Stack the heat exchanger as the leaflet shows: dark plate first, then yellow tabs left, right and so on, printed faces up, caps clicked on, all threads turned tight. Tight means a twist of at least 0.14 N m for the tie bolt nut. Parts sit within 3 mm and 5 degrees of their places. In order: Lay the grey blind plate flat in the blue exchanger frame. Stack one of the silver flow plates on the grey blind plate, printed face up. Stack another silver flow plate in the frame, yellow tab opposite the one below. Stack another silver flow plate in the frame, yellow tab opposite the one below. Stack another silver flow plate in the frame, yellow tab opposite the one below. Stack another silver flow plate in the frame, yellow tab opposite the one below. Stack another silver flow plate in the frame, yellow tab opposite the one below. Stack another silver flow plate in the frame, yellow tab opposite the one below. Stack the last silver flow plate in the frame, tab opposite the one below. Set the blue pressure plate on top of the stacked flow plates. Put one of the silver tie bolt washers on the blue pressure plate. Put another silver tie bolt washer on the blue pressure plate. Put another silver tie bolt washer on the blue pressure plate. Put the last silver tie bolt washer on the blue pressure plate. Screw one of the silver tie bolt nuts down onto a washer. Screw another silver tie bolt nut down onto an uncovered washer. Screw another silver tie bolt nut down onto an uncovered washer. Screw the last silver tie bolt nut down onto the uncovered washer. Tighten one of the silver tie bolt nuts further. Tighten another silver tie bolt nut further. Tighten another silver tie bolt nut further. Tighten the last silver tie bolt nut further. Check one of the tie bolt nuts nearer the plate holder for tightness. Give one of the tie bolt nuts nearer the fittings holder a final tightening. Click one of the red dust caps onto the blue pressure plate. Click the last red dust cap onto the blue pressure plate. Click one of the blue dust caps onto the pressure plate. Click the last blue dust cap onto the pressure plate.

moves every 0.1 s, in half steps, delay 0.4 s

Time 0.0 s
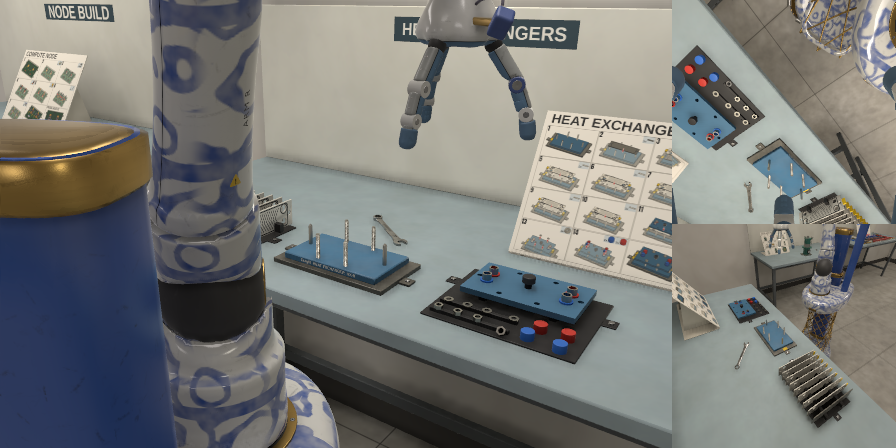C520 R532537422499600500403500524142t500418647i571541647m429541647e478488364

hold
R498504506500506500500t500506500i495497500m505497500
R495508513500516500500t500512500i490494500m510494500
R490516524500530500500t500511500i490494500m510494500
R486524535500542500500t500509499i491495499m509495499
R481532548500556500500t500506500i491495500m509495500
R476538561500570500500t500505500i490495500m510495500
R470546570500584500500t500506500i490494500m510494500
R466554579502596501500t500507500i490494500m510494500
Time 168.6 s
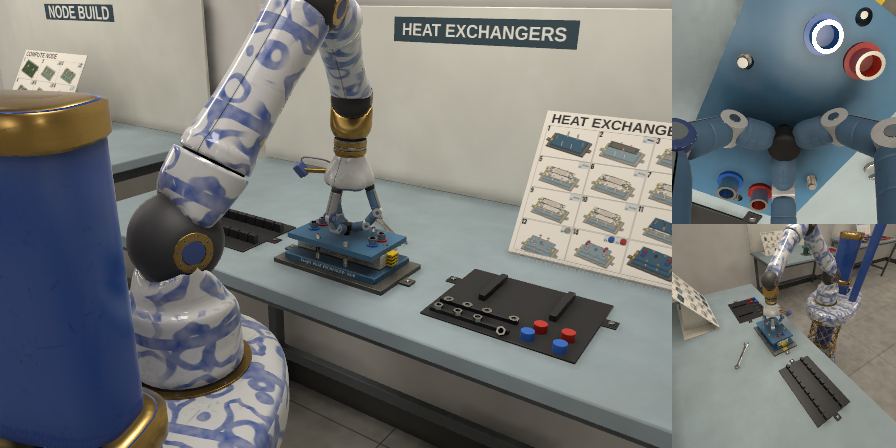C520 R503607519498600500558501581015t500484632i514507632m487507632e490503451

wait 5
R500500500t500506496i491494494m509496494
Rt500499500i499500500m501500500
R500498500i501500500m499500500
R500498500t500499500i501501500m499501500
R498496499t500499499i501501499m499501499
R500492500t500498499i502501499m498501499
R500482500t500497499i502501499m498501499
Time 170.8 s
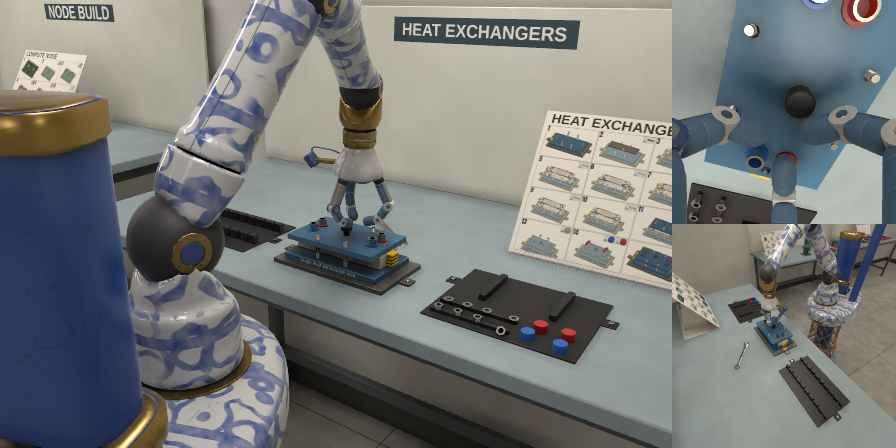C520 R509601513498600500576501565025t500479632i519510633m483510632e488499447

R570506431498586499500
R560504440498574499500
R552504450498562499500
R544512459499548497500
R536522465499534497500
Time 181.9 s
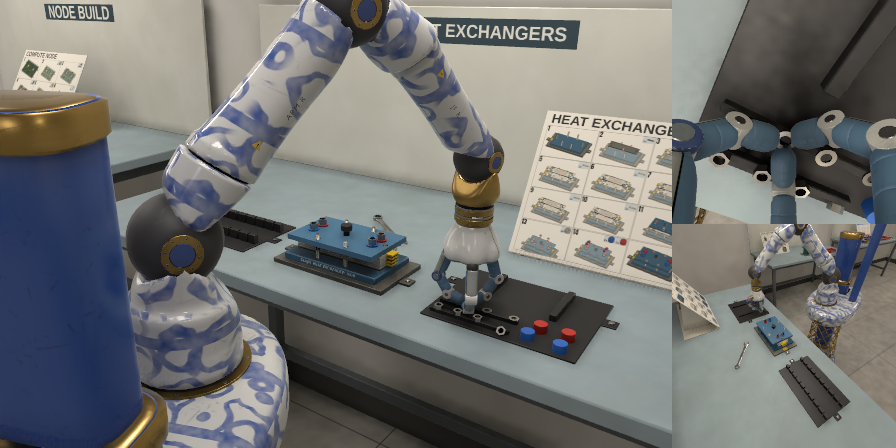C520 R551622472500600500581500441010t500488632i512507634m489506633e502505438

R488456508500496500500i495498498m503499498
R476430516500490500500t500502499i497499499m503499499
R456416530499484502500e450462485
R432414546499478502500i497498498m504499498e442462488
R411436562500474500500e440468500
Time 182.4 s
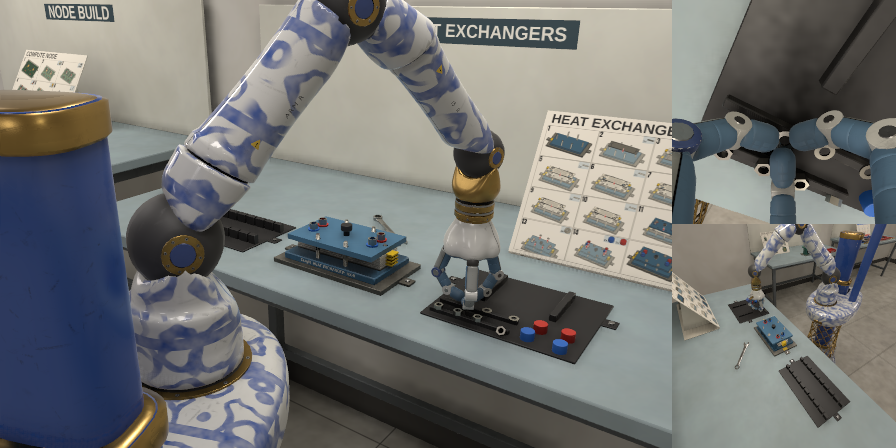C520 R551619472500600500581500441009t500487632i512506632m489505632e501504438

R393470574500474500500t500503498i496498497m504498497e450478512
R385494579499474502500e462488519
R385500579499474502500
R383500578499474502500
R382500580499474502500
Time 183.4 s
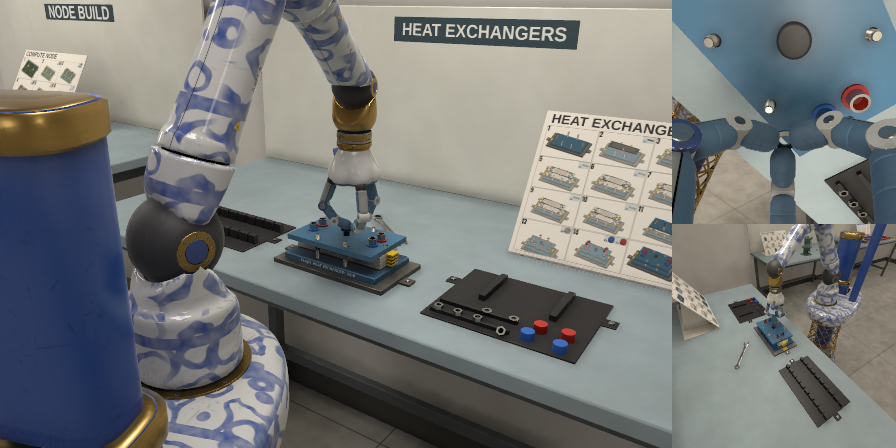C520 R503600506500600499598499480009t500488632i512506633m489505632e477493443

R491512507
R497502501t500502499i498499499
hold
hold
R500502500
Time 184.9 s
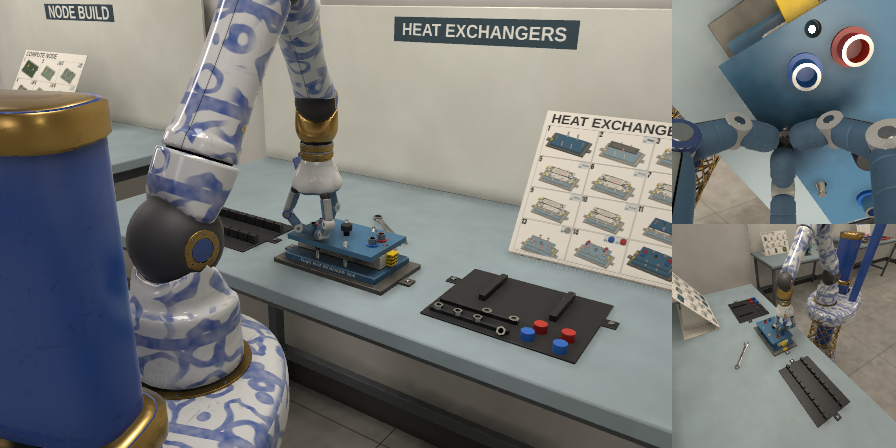C520 R489607514500600500600500491009t500488632i512507633m489506633e477496451

hold
Rt500501499i499499499m501499499
Rt500501500i499500500m501500500
R500498500t500499500i501501500m499501500
R500492500t500498500i502501500m498501500
R500474500t500497500i503501500m497501500
R504460495t500497500i502501500m497502500
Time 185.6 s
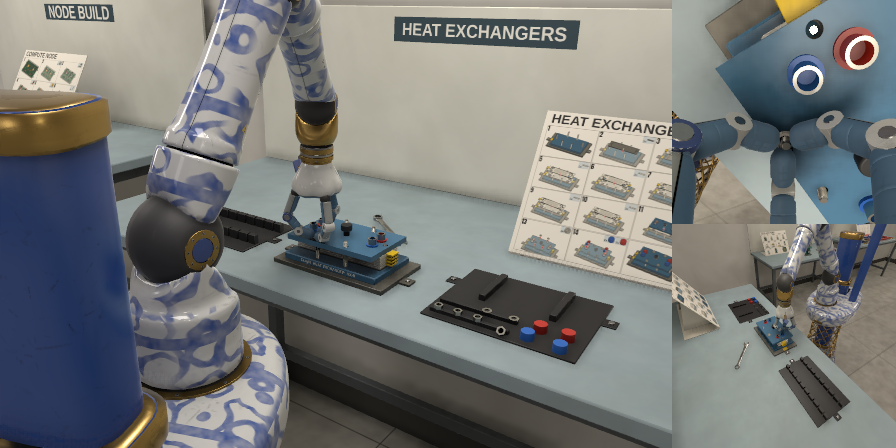C520 R489608514500600500600500491009t500488632i512507633m489506633e477497451

R524468482500506500500
R552482467498514499500
R583490449498520499500
R602490433500524500500t500500501
R612494424500528500500
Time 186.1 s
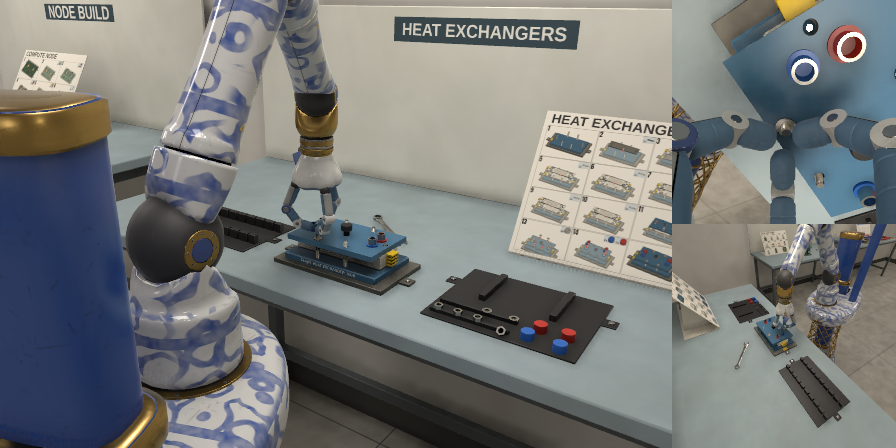C520 R490604514500600500600500491015t500485632i514508633m486507633e476495449

R615500423500528500500
R616504425498528499500e536506474
R616504424499528497500
R617506422499528497500
R614506425499528497500
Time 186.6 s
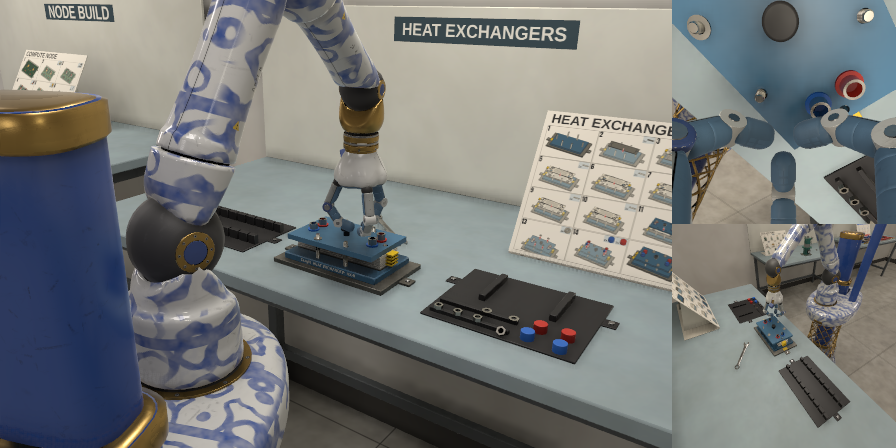C520 R511600499499600500596501472017t500484633i514508633m485508633e478493441

R602514433498524499500
R585524443500518500500
R562542458501510498500
R543554472499506497500
R529556481
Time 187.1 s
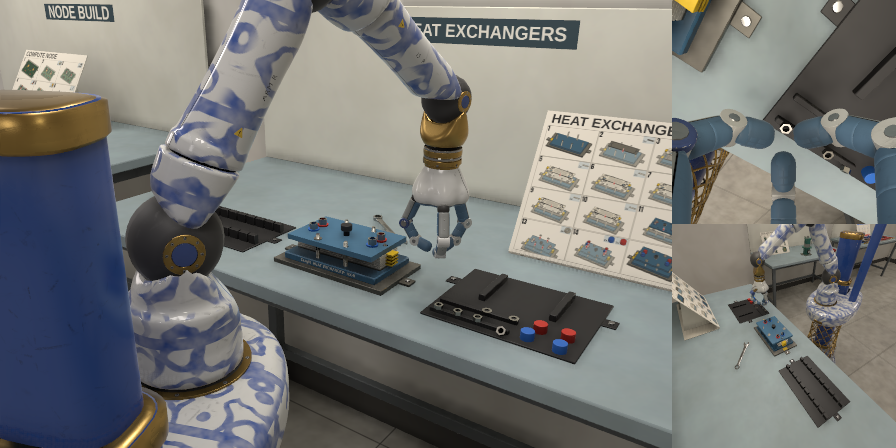C520 R542602479500600500586500449017t500484633i514508633m485508633e489496435

R521548485e531524497
R512528492
hold
R500500500
hold
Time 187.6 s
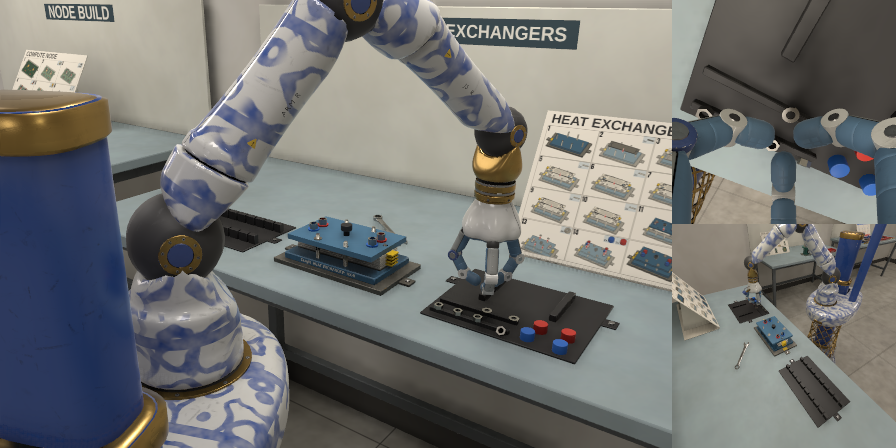C520 R557611469499600500580500440017t500484633i514508633m485508633e501504435

hold
hold
R496514500
R494528500
R496528500
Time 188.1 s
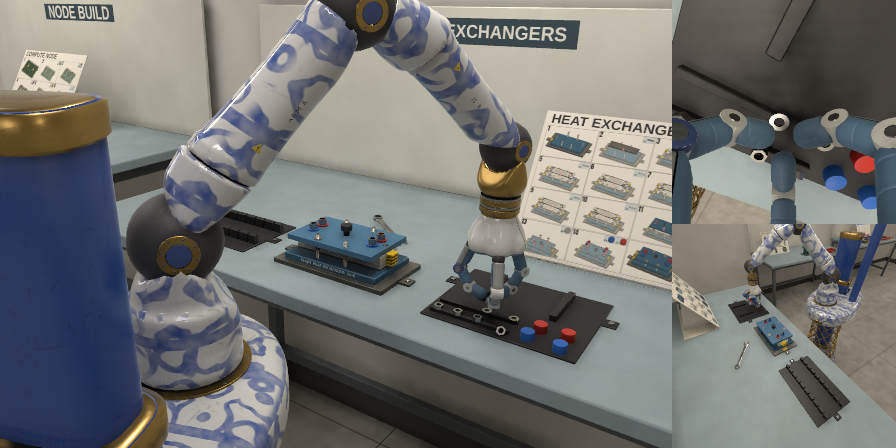C520 R559616467500600500580500440017t500484633i514508633m485508633e504506435

R497518501
R498510499
R500504500
Rt500499500
hold
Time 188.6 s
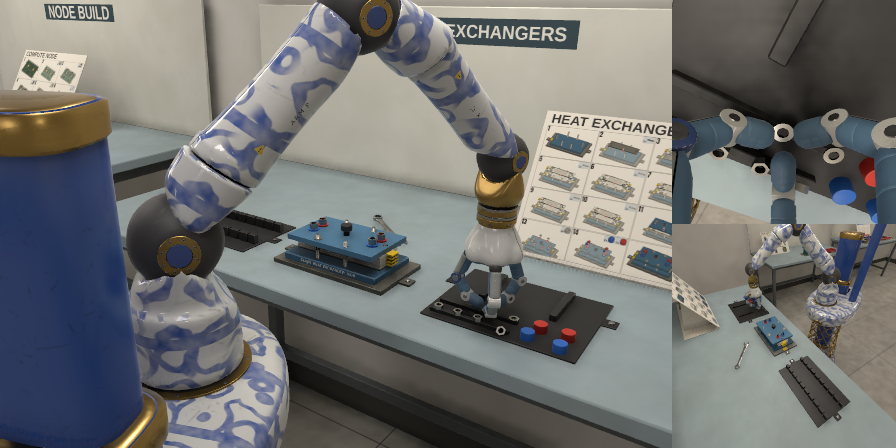C520 R558621467500600499580500440017t500484633i514508633m485508633e505507435

Rt500502501i497498500m503499500
Rt500504501i495497500m505498500
hold
Rt500504501i499500499m505497500
Rt500499500i497499498m501499499
Rt500502498i494497495m504497496
R500500500i493497496
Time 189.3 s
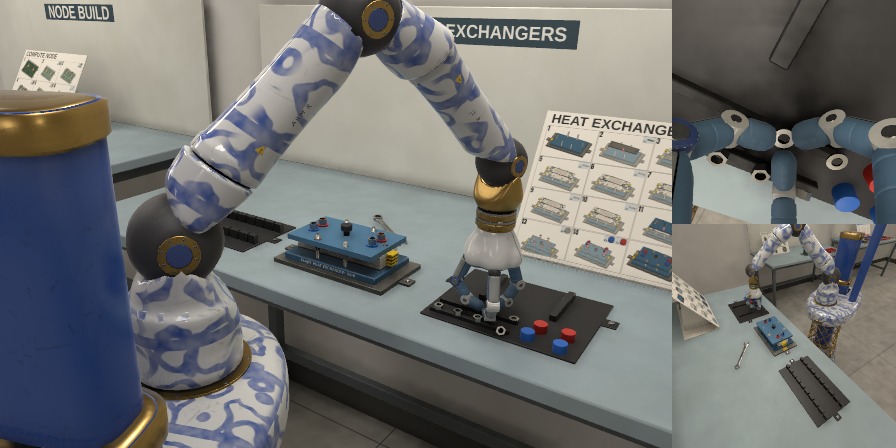C520 R558622467500600500580500440012t500486632i513507633m487507633e505507436

R497488501
R496472505i494498497m504499498
R490444515500504500500
R480422529500506500500
R460414551500510500500
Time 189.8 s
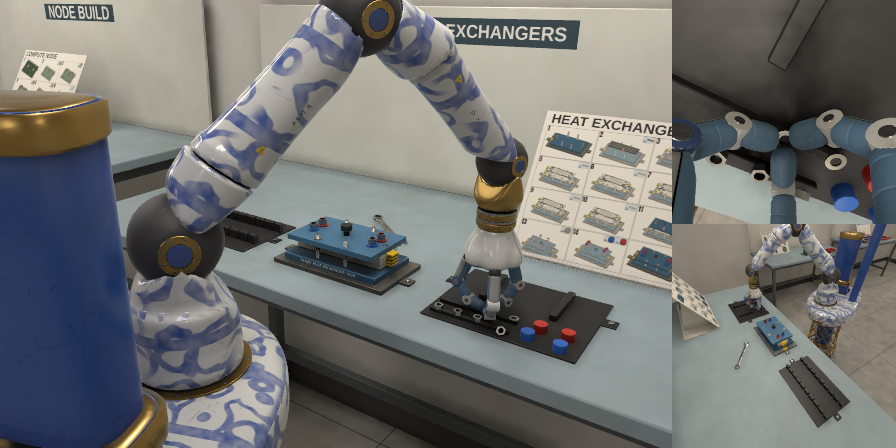C520 R558622467500600500580500440009t500487632i512506633m489506632e505507436

R446420571500512500500i495497497
R432450591499514502500
R420482604501516503500
R419498608501516503500e480502539
R419500608500514500500e483508543
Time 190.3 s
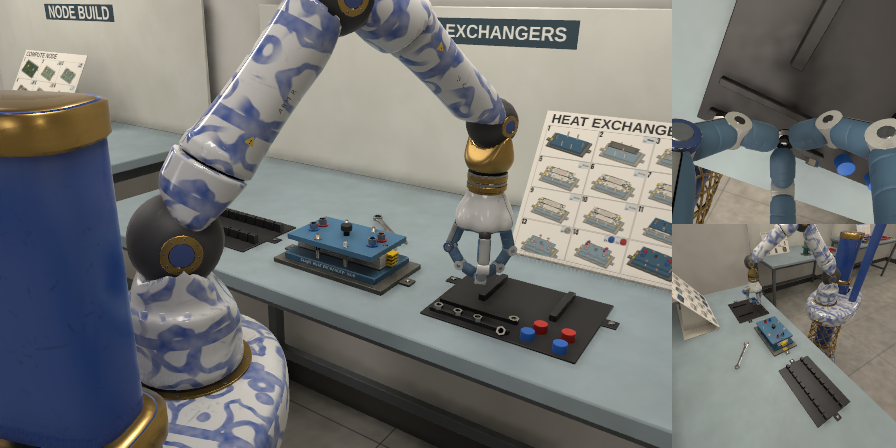C520 R554606473500600500578500437009t500487632i511506633m489505632e496501436

R419500608500514500500t500503498e483512549
R417502605500514500500
R433506587502512501500
R447510567502510501500
R464518546501508503500
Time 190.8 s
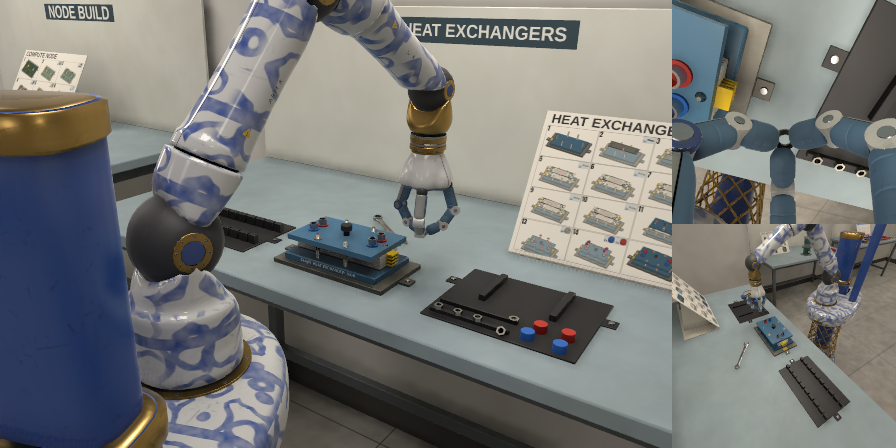C520 R534600500500600500568500427009t500487632i512506633m489505632e488499446

R475526531
R489518517502502501500
R496506505
hold
Ri495496497m505501498
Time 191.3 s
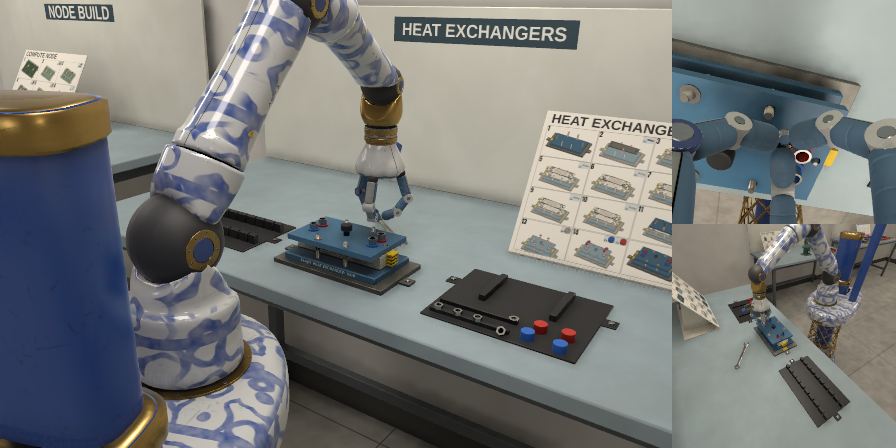C520 R517602521500600499560500420009t500487632i512506633m489505632e484503458

hold
R501504498
R501508498t500502498i496497497m503501499
R501510498t500499501i496500498m501499499
R500512500i496501497m502498498
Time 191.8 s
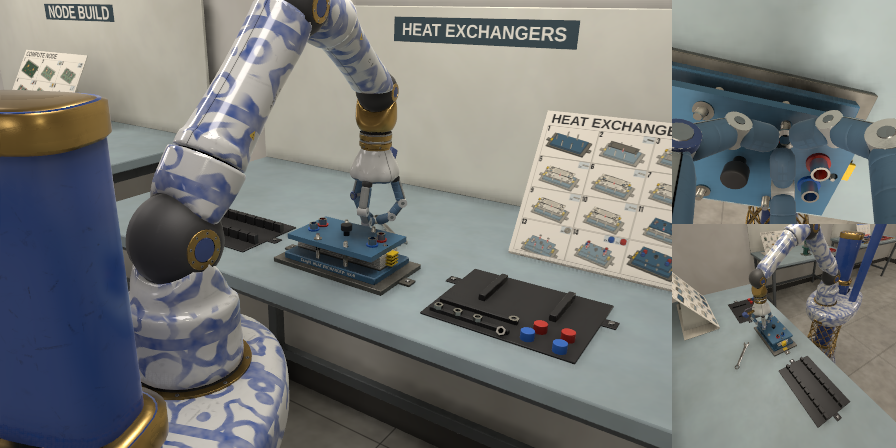C520 R516605524499600500560500420009t500487632i512506633m489505632e484505460

R500512500t500499501
Rt500501500i497499498m503498499
R498504499t500502499i497499499m503498499
hold
R500500500
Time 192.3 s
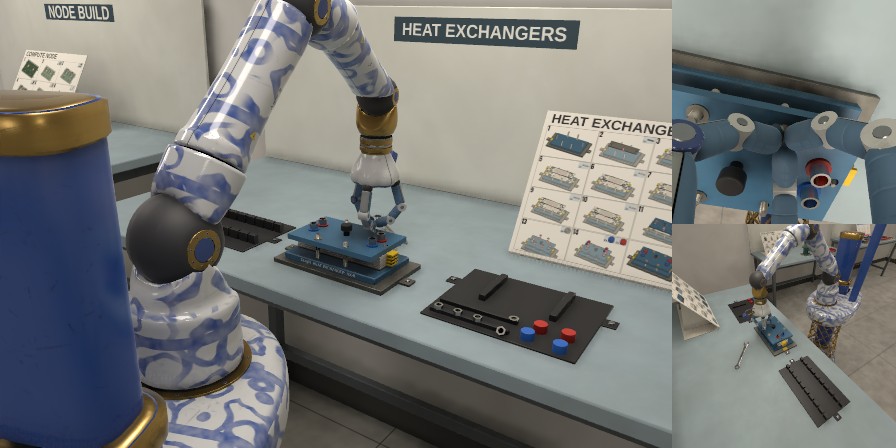C520 R516607523499600500560500420005t500489631i509504632m491506631e485505460

hold
hold
hold
hold
hold
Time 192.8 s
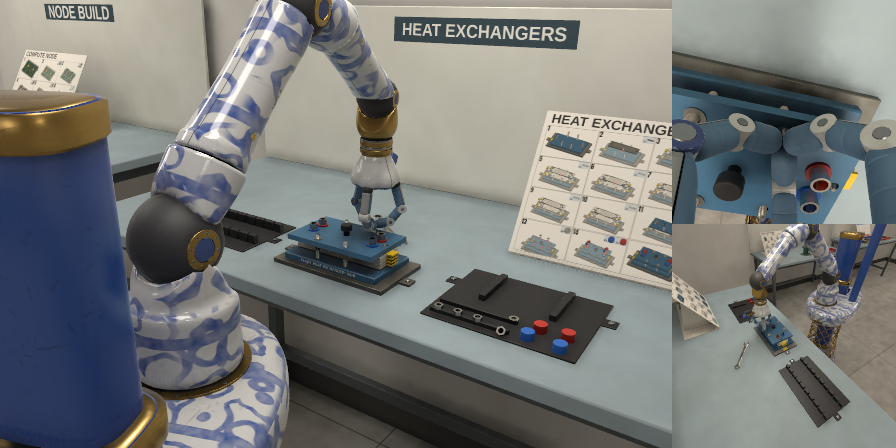C520 R516607523500600500560500420003t500489631i508504630m492505631e485505460

R497504501
R497506501498500499500
hold
R497506501
Ri498498500m503498498
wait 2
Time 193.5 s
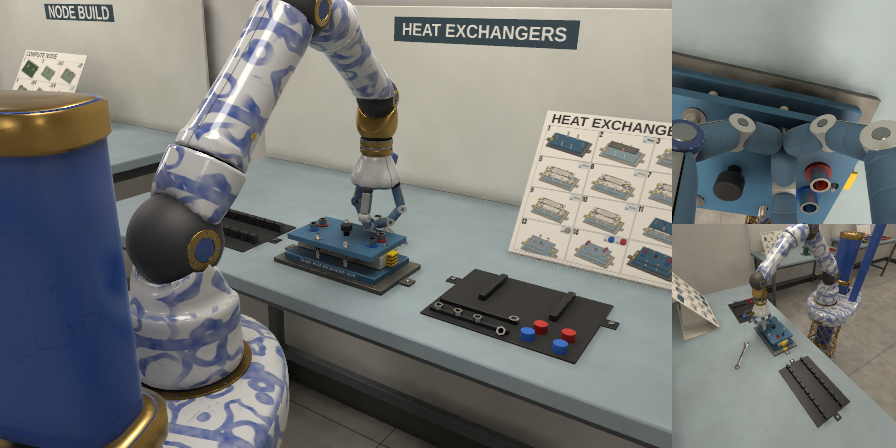C520 R516607523500600500560500420003t500490631i507504630m492505631e485506461

R498500499
R498496499
R497496501m503499497
Ri497498498
R500498500t500501501i497498499m501499500
Rt500500501i499499499m500500501
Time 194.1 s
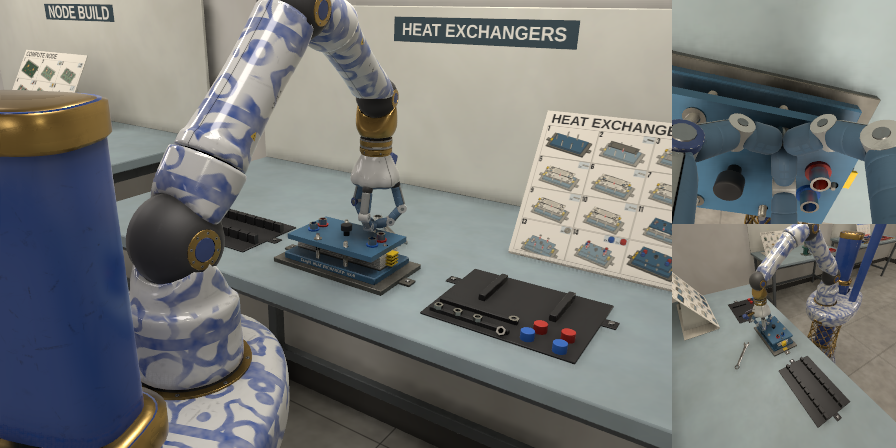C520 R516607523500600499560500420003t500490631i508504630m492505631e485506461

Ri499500500
Rt500501500i498499499m501499500
Ri499500500
Rt500500499i500499500m500500499
R500500500t500499500i501500500m499501500
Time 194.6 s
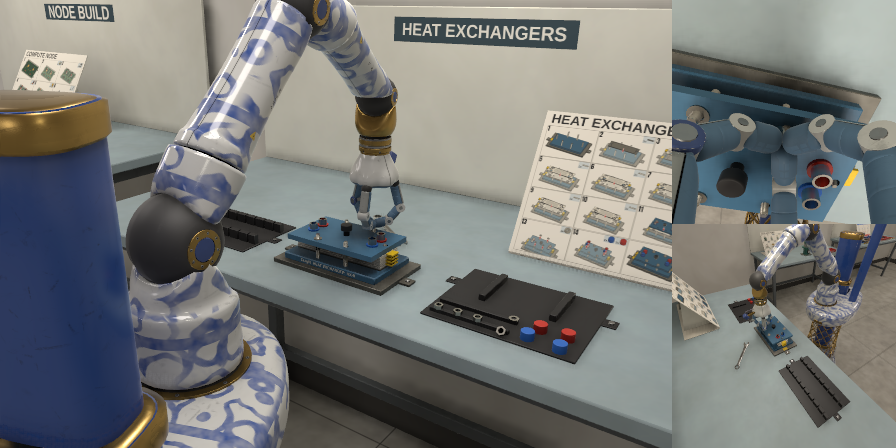C520 R516607523500600499560500420002t500489632i507504631m493504631e484505461

Rt500498500i502501500m498501500
Rt500497500i503502500m497502500
Rt500494500i507504500m494503500
Ri506504501m494503501
hold
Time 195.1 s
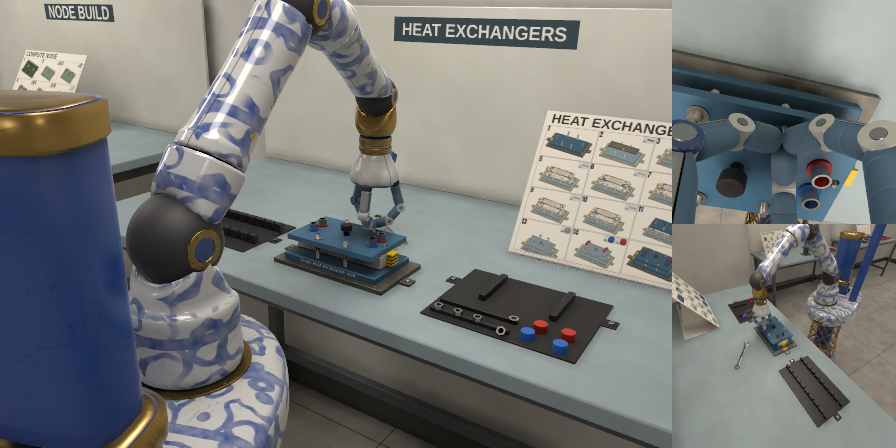C520 R516607523500600499560500420003t500489632i508504632m492504631e484505461

hold
Rm499501501
hold
R500498500
R500496500
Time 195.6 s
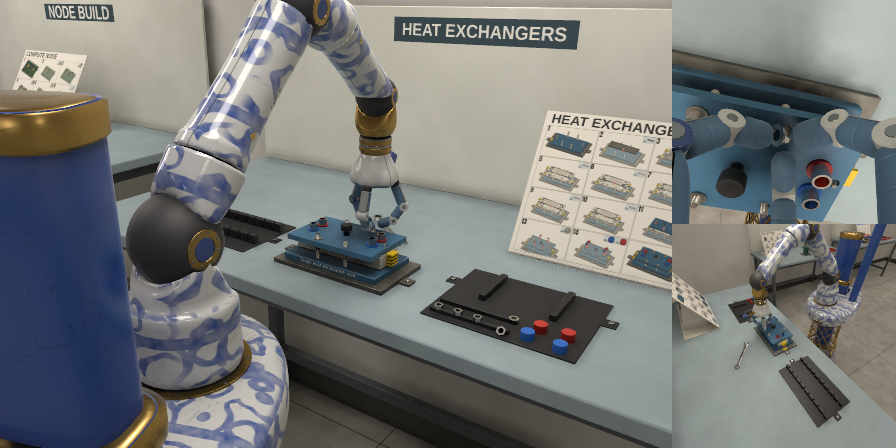C520 R516607523500600499560500420017t500483632i514508632m486508632e484505461

R500492500
R500488500
R500486500
R500490500
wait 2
R502500501
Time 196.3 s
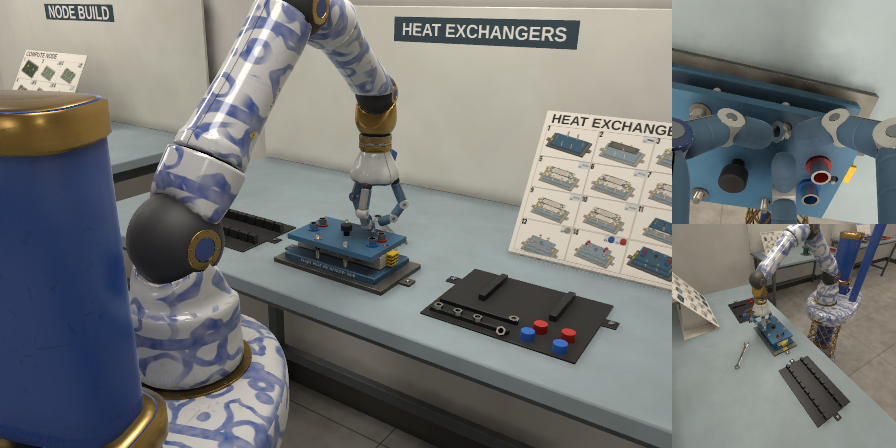C520 R516605523500600499560500420018t500483632i514508632m485508632e484505460

R509504506
R515510510
R513510511
R506506511
R501500509
R497498507
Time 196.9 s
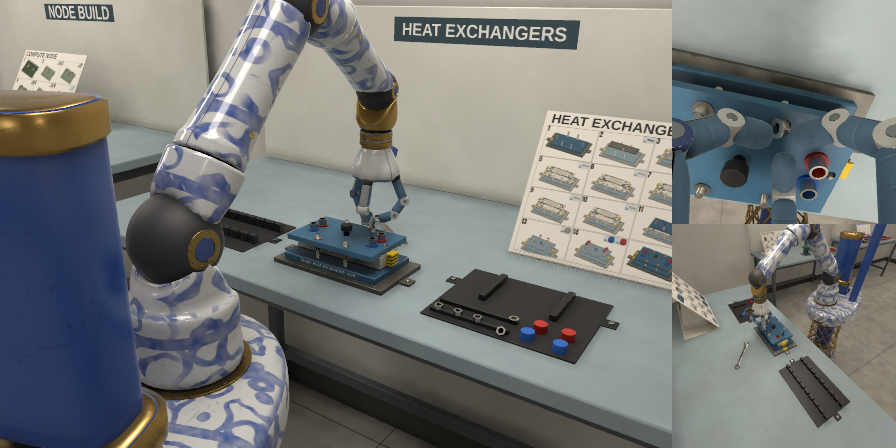C520 R517604524500600499560500420018t500483632i514508632m485508632e484505460

R495498507
R493498506
R493500506
R493498506
R491494505
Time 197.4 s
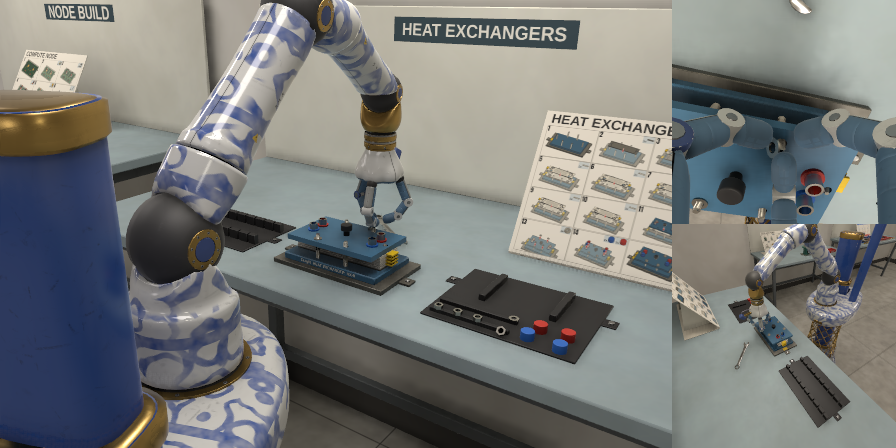C520 R518605527500600499560500420018t500483632i514508632m485508632e485507463

R489490500
R485492494
R482496491
R486498492
hold
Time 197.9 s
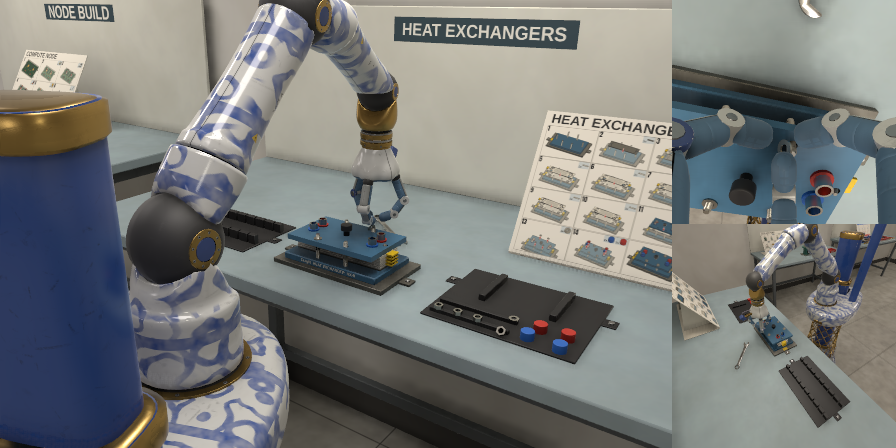C520 R516605528500600499560500420018t500483632i514508632m485508632e485507463

R500500500
hold
R502500501
R512500498
R522500494
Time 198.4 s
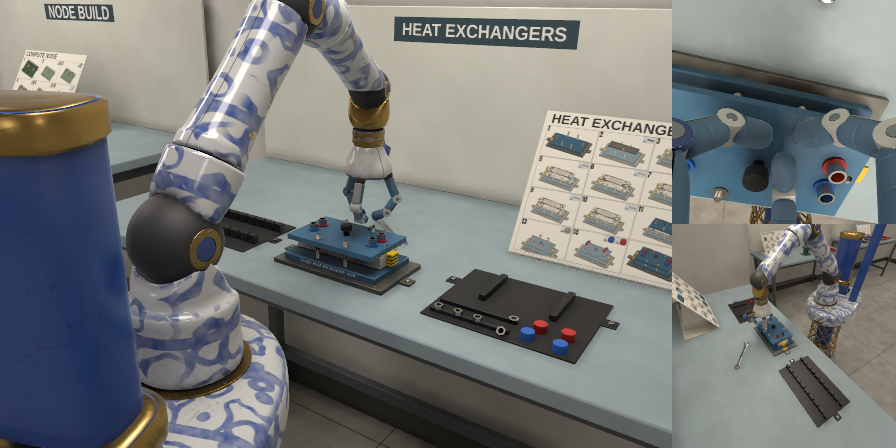C520 R513604527500600499560500420018t500483632i514508632m485508632e483505462

R527502491
R524504493
R516508498
R506510500
hold
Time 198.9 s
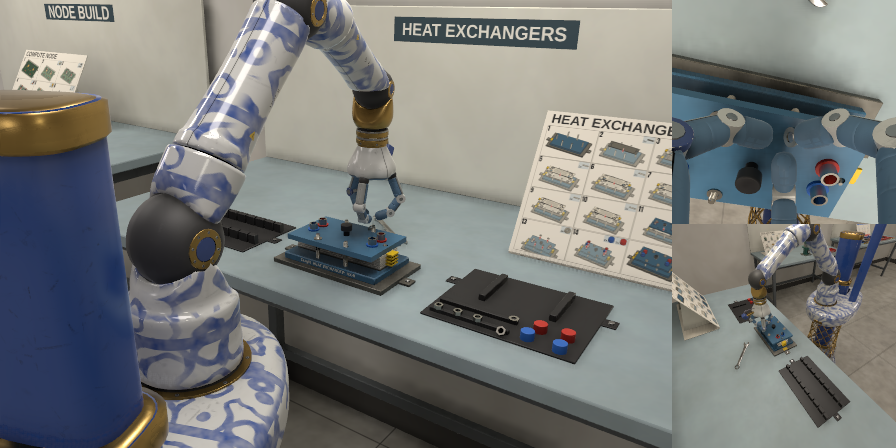C520 R515604527500600499560500420018t500483632i514508632m485508632e484506462

hold
hold
hold
hold
hold
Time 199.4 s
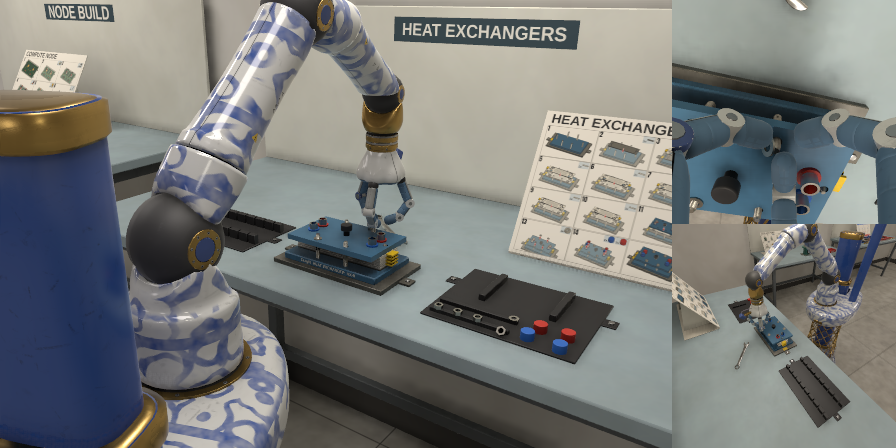C520 R519606526500600499560500420018t500483632i514508632m485508632e485507462

R499500502
R497500503
R496500505
R496498505
R497498503
R497500503
R497500503
R496500505
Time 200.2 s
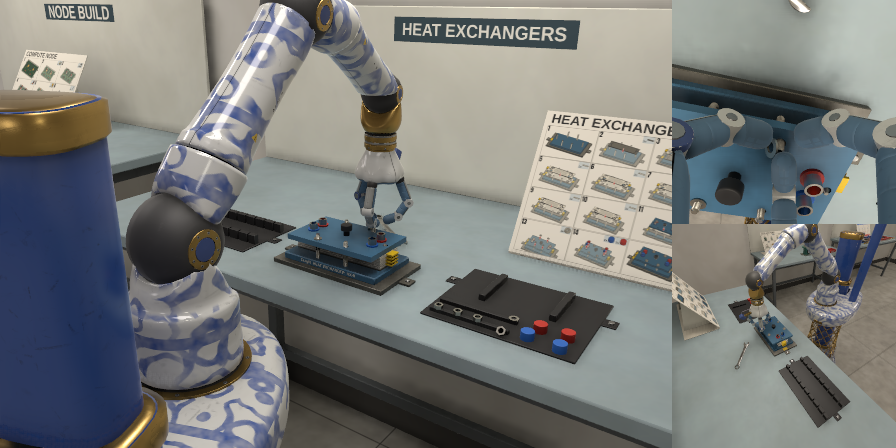C520 R518606526500600499560500420018t500483632i514508632m485508632e485507463

R496498505
hold
R499500504
R497500503
R496500505
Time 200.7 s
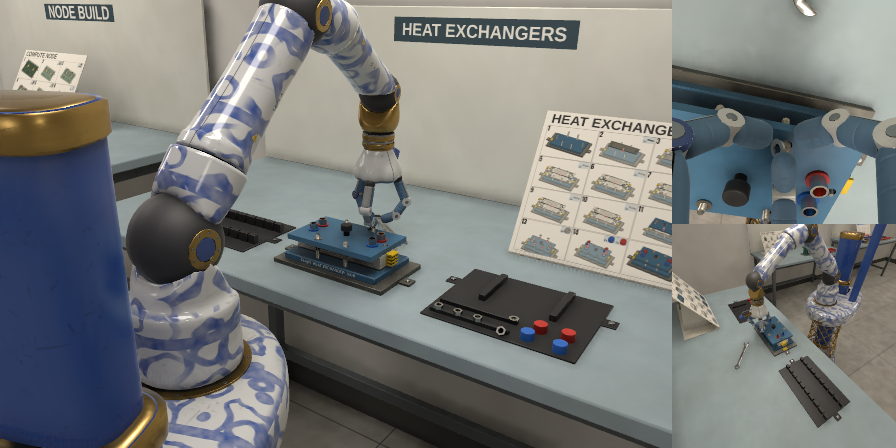C520 R517606527500600499560500420018t500483632i514508632m485508632e485507463

hold
R499500504
R497498503
R497498503
hold
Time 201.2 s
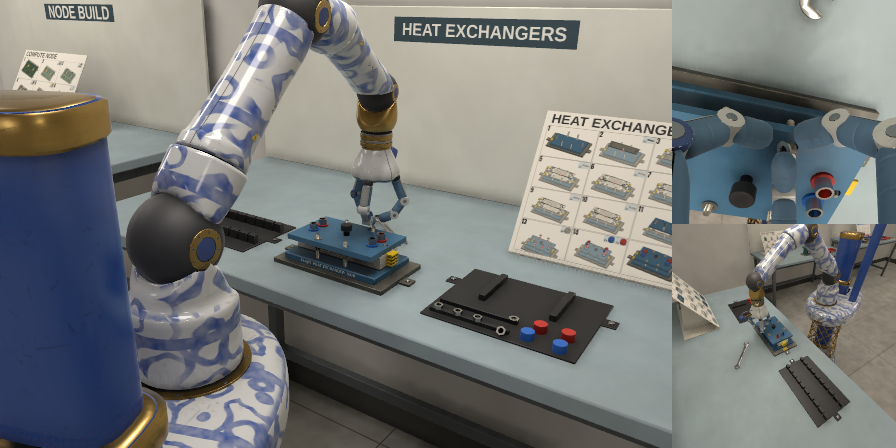C520 R517606529500600499560500420018t500483632i514508632m485508632e485508464

hold
R499500502
hold
R497502503
R497504503
R497506501
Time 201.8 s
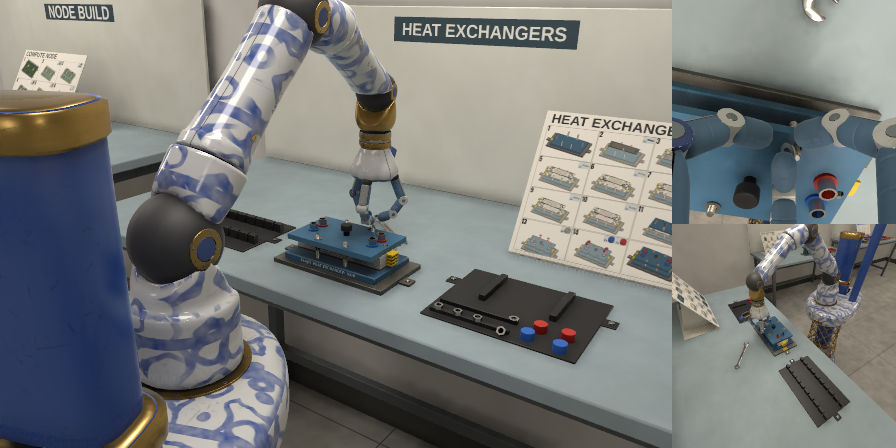C520 R516605529500600499560500420018t500483632i514508632m485508632e484508464

R500506500
R500506500
R500504500
R500504500
R497502501
